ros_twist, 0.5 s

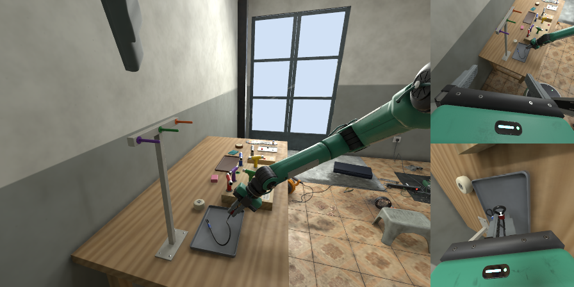R 554 -428 57, 62 11 -78, -79 6 -61, 13. L 591 132 642, 33 -65 -68, -94 -28 -20, 110. Camera 430 265 615, 25 -91 -34, -97 -25 -3

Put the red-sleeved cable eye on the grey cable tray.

right_twist: {linear: {x: -0.003, y: 0.005, z: -0.039}, angular: {x: 0.00, y: 0.02, z: 0.00}}
right_gripper: {position: 0.000}
left_twist: {linear: {x: 0.000, y: 0.001, z: 0.000}, angular: {x: 0.00, y: 0.00, z: 0.00}}
left_gripper: {position: 0.110}
